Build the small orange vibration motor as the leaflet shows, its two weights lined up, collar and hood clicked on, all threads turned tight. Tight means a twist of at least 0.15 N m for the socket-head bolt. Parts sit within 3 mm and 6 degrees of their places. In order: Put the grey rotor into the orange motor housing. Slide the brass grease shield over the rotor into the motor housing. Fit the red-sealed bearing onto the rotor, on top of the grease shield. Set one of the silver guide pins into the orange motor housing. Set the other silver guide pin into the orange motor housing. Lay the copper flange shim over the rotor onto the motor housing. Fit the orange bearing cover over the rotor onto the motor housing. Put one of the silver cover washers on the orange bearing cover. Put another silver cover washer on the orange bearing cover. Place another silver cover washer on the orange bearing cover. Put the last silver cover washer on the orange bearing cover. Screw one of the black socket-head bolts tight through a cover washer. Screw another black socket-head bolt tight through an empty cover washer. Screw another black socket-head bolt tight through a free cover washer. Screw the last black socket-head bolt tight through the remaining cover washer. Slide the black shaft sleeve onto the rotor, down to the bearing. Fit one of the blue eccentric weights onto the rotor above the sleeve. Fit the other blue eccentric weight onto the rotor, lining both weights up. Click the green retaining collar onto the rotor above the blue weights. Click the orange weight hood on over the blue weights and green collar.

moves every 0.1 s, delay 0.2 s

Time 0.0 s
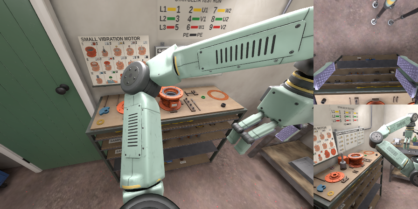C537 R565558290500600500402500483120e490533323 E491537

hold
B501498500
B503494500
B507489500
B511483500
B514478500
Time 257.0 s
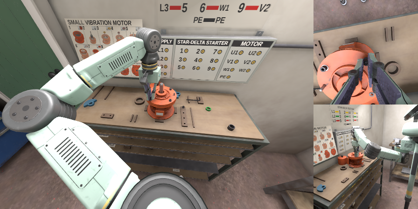C543 R493582355501600500400501506009e433544291 E509543

R500497501500443500500e502491495
R500499501500443499500e499500499
R499501501500442499500e499498497
R499501500500442499500e498501498
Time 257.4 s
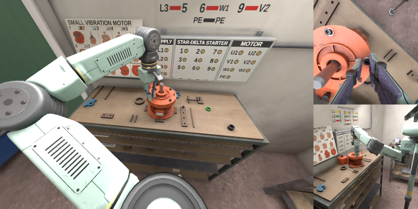C543 R493581355501600500431501427016e434539288 E509543

R499500499500443499500e499500498
R499500500499442499500e499500499
R499500500499442499500e499501500
R500500500499442499500e499501499
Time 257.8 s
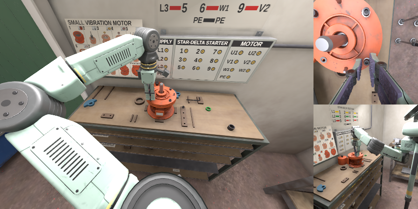C543 R492581355502600502510501401016e434539287 E509543

R500500499499442499500e498503499
R500500499499442498500e498503499
R500500500499442498500e498500498
R500500500499443499500e498501499
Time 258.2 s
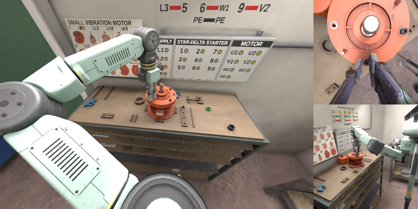C543 R492581355502600502583499444016e433540287 E509543

R500500499499443499500e499498497
R500501499499441498500e498501498
R500500499499442498500e499500498
R500500500498443498500e499500499
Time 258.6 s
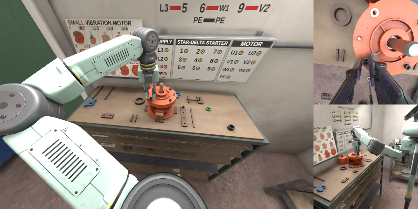C543 R492581355503600503596496527016e433540286 E509543

R500500499498442498500e499501499
R500500499498443498500e499501499
R500500500498442498500e498503500
R500500500498442497500
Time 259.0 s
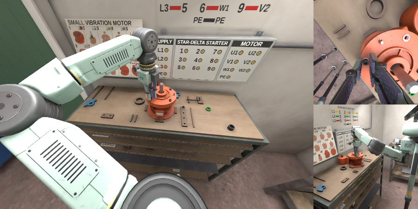C543 R492581355504600503543496590016e433540286 E509543

R501501500498447498500e502490494
R501500500499467499500
R501500500500488499500
hold
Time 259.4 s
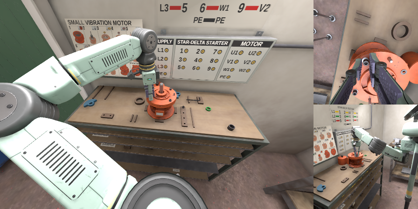C543 R493582355504600504464498593016e433537284 E509543

hold
hold
hold
R500501501
R500502501e499504503
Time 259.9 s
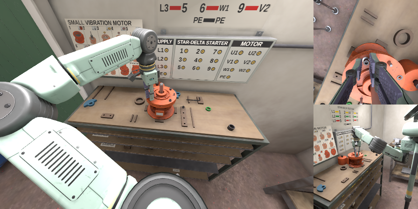C543 R493582355505600504460498592016e433537284 E509543

hold
hold
hold
R500500499501523501492
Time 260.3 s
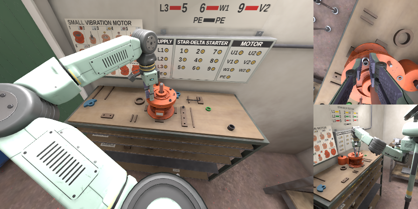C543 R493582355505600504460498592016e433538284 E509543

R500500500502545502500
R499500501502552502500
R499500501502553502500
R499500501503554502500
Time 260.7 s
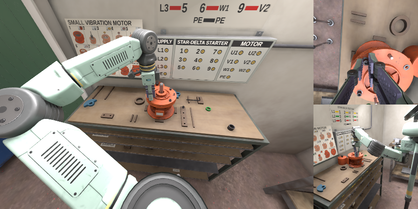C543 R493582355505600503511496599011e431544287 E509543

R499500501503553502497e498511505
R500501501503553502500e499507503
R500501501503553502500e500499499
R500501501502554502500e500502501
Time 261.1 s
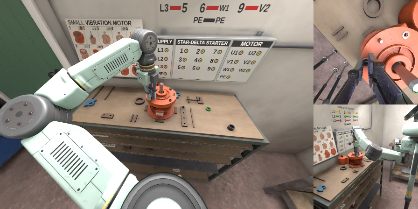C543 R492582355504600504579494561009e431549290 E509543

R500501502502554502500e499499499
R500501501503553501500e499502500
R500500501503553501500e499499498
R500500501503554502500e500501501
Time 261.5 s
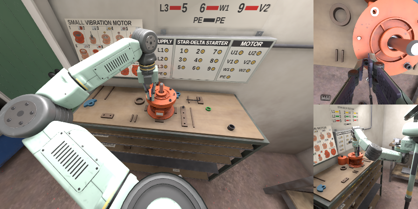C543 R492582355504600503599496485009e431549290 E509543

R500500501503553502500e500498499
R501500501503554502500e500501501
R501500501503554502500e500498499
R501500501502553502500e500501501
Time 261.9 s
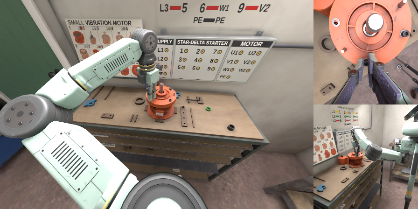C543 R492582355504600504558500419009e431549291 E509543

R501500501502552502500e500498499
R501500501503553501500e500501500
R501500501503553501500e499498498
R501500501503553502500e500501501
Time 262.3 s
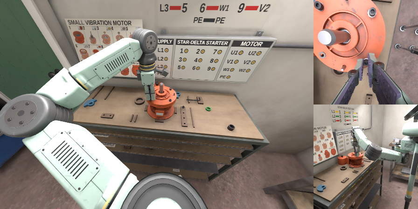C543 R492582355505600503482504402009e431549291 E509543

R501500501503553502500e500498499
R501500501503553502500e499501500
R501500500503554502500e500497498
R501500500503553502500e499502500
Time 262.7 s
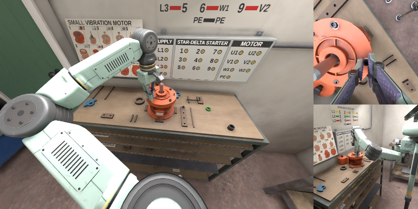C543 R493582355504600503417506445009e431549291 E509543

R500500500503552501500e499499499
R500500500503554501500e499502500
R500500500503550502500
R500500501502531501500
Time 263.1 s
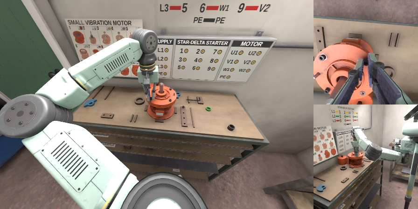C543 R493582355505600503402504522009e431549290 E509543

R500500501501511500500
hold
hold
R500500501499476499507
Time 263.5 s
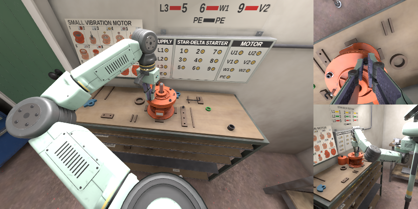C543 R493582355505600503412503548009e431552292 E509543

R501500501498451498500
R500501501498442498500e502477487
R500501501498442498500
R500501501498442497500
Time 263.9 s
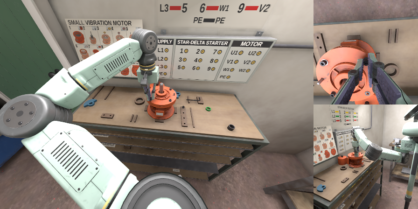C543 R493582355505600504400505493009e431546289 E509543

R500501501498442497500e501491494
R500501500497443497500e499500499
R500501500497442497500e499500499
R499500500497443497500e499501499
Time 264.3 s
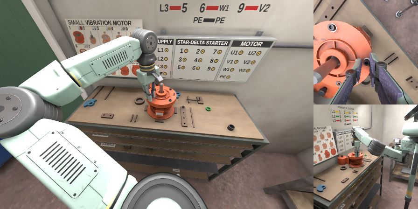C543 R493582355505600504441507419016e432541286 E509543

R499500500497442497500e499498497
R499500500497443497500e498501499
R499500500497443497500e499500498
R500500500497442497500e498501498
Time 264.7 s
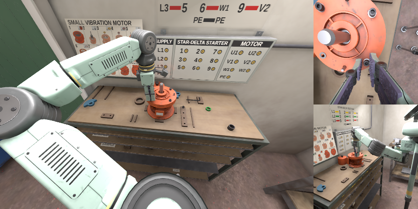C543 R492582355506600505522503403016e432541285 E509543

R500500499497442497500e498502499
R499500499497443496500e498501498
R499500499496442496500e498503499
R500500499496442496500e499503500
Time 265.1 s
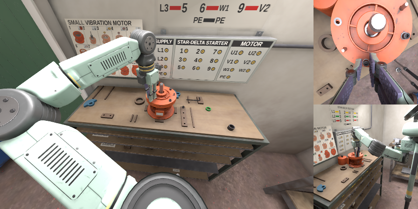C543 R492582355507600506588497453016e431541284 E509543

R500501500496442497500e499500499
R500500499496442497500e499501500
R500500499496444496500e499498498
R501500499496443496500e499501499
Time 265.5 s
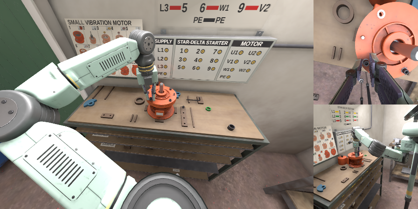C543 R492582355507600506592491538016e431542284 E509543

R500500499496443497500e499500499
R500500500496442496500e499500499
R501500500496442496500e499501499
R501500500496442496500e500498499
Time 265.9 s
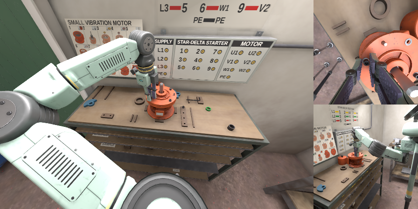C543 R492582354508599506531491595016e430542283 E509543

R501500500496446496500
R500500500497467497500
R500500500499488499500
R500500500500498500500
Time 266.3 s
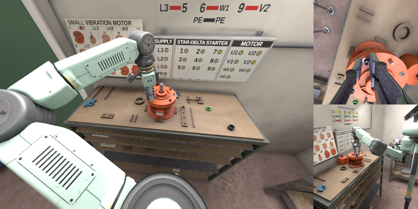C543 R492582354508599507461497592016e431539282 E509543

hold
hold
R500500500502523502492
R499501500504545503500
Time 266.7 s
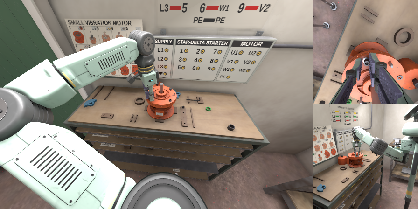C543 R493582354508599507459497591016e431538281 E509543

R499501500504553503500e494526513
R500501499504554504500
R500501500504554504500
R500501500504553504497e499512507
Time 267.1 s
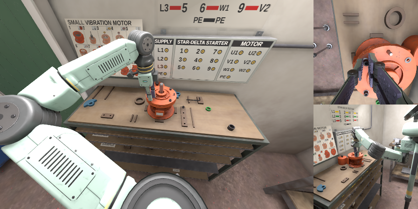C543 R492582354508599507530491595011e429547286 E509543

R500501500504553503497e499506502
R500501500504554503497e499501499
R500501500504553503500e499501500
R500501500505553504500e500500500
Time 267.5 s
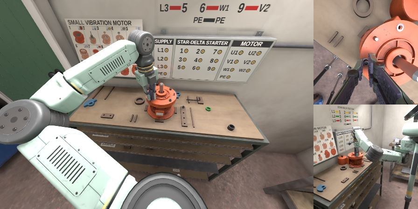C543 R492582355508599507589490544011e429550288 E509543

R500500500505553504500e500501500
R500500500504554504500e500499499
R500501500504553503500e500501501
R501501500504552503500e500499500
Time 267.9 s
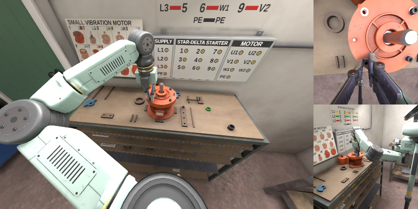C543 R492582355508599507594495466010e429550288 E509543

R501501500505554504500e500500501
R501500500505553504500e500504503
R501501500504554503500e500502501
R501501500504553503500e500501501
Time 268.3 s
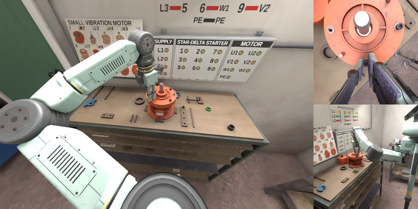C543 R492582355508599507542503409010e429551288 E509543

R501501500505553504500e500499500
R501501500505554504500e500500500
R501500499504552504500e500498499
R501500499504553504500e499502500
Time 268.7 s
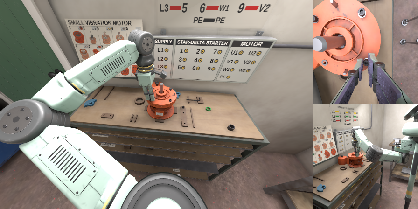C543 R492582355508599507464509407010e429551288 E509543

R501500499505553503500e499499499
R501500499505554503500e499501499
R501500499505553503500e500498499
R501500499504554504500
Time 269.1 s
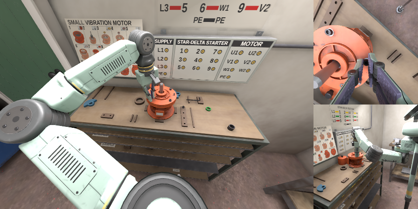C543 R493582355508599507408510461010e429551288 E509543

R500500499504553504500e499513507
R500500499504550503500e499504501
R500501499503530502500e499495496
R501501499501511501500
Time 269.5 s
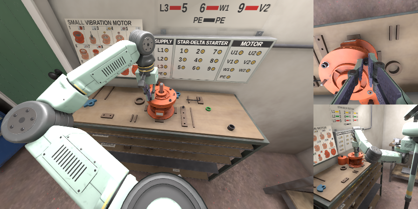C543 R493582354508599507408505538010e429553289 E509543

R500501499500502500500
hold
hold
R500500500500500500500
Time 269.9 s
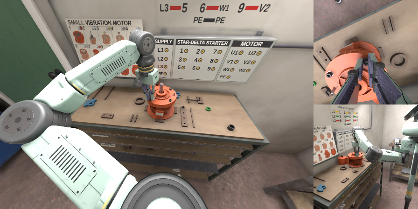C543 R492582354508599507412503548010e429552289 E509543

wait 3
R500499500498475497506
R500500500496451495500
R500501500495443495500e502477487
R500501500495443496500
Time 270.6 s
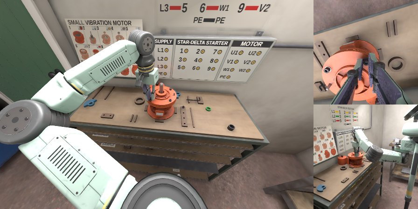C543 R493582355509599507401508514016e429549287 E509543

R500500501495443496500e502488493
R500500501495442495500e500495496
R500500501495443495500e498502499
R499500500495443495500e499501499
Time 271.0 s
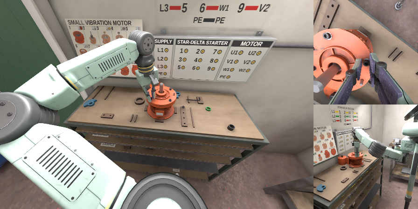C543 R493582355509599507426512434016e430542283 E509543

R499500500495444495500e499501498
R499500500495442495500e499502499
R500500500495443495500e499499498
R500501500495443495500e499502500
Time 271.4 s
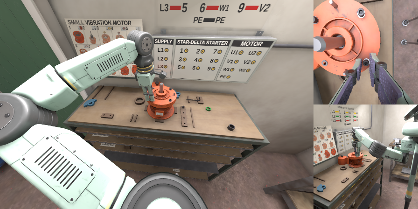C543 R492582355510599508503508400016e429543283 E509543

R499500499494444495500e499500499
R499500499494444495500e499501499
R499500500494443495500e499501499
R500501500494443495500e499500498
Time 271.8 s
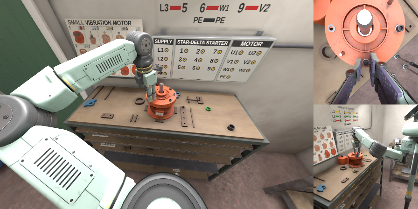C543 R492583355511599508578497437016e429543282 E509543

R500500499494443495500e499501499
R500500499494442495500e499498498
R500500499494442495500e499501499
R500500499494444495500e499500499
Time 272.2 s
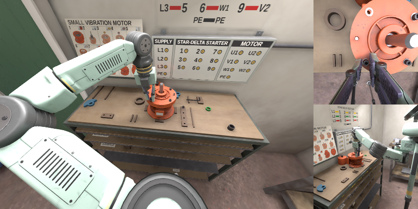C543 R492583354511599509598487518016e429543282 E509543

R501501500494443494500e499501499
R500500500494443494500e499502500
R500500500494442494500e500499498
R501500500493442494500e499501500
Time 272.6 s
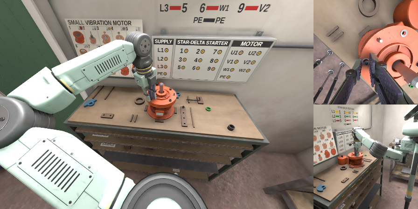C543 R492583354512599510550486586016e428544281 E509543

R501500499493442494500e501496498
R501500500494447494500
R500500500496468497500
R500500500498487499500
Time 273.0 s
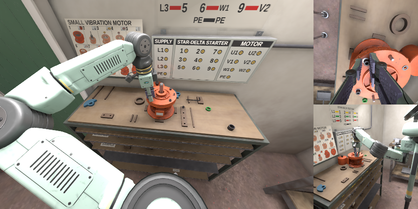C543 R492583354512599510469494595016e429541279 E509543

hold
hold
R500499500
R500499500501504500492
R500499500503522502500
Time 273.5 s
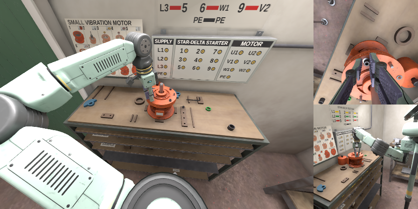C543 R492583354512599510458496591016e430539279 E509543

R499500500505542504500
R500500500506552505500
R500500499507553505500e495525513
R500500500507553505500
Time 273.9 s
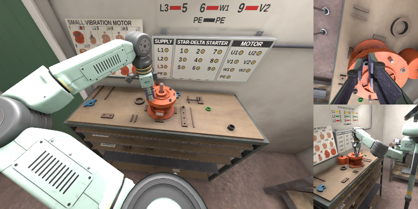C543 R492582354512599510499490600011e428545282 E509543

R500500500507553505497
R500500500507553505497e499508504
R500500500507553505500
R500500500506553505500e500501501
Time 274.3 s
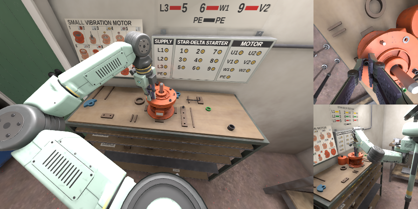C543 R492583354512599510571484569010e427553286 E509543

R500500500506554505500e500499500
R500500500507552505500e500498499
R501500500507553506500e500500500
R501500500507553506500e500498499
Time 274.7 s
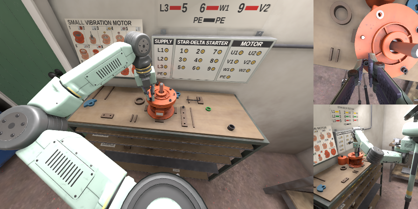C543 R492583355513599510599488496010e427553286 E509543

R501500500507552505500e500500500
R501500500507553505500e500504502
R501500500506553505500e500501501
R501500500506554505500e500501501
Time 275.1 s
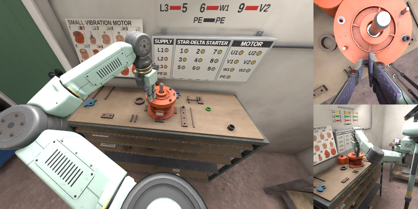C543 R492583355512599510568499426010e427554286 E509543

R501500500507554505500e500498499
R501500500507553505500e500500500
R501500499507552505500e500498499
R501500499507553505500
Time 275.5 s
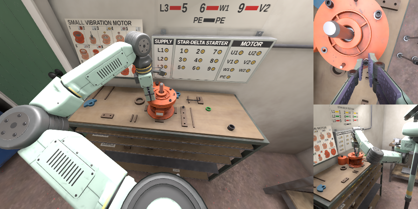C543 R492583355512599510494511401010e427553287 E509543

R501500499507554505500e500500500
R501500499507552505500e500499500
R501500499507553506500e500496498
R501500499507553505500e500501500
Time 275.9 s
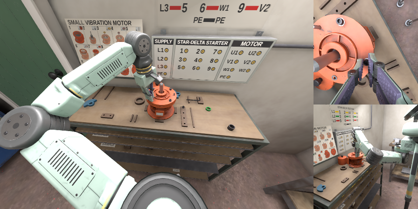C543 R492582355512599510425516436010e427554287 E509543

R501500499506553505500e499498498
R500501499506553505500e500502501
R500501499506548505500
R500501499504531503500
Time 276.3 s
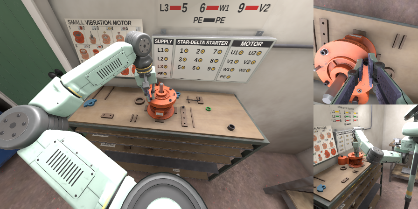C543 R492582354512599510401511511010e427553287 E509543

hold
hold
hold
R500500500500500500500
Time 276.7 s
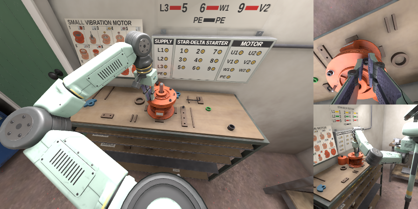C543 R492582354512599510412506547010e427556288 E509543

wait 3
R500499500497476497506
R501501500494452495500
R500501500493444494500
R500501501493444494500e502477487
